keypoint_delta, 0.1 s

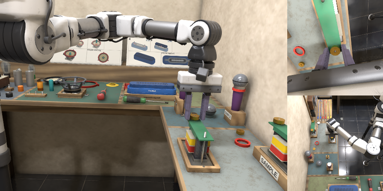R 156 232 605, 0 100 0, -100 0 -4, 33. Base. Camera 329, 1 29 96, 100 -5 0

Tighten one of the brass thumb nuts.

R500500499492500528508500475 B500500500
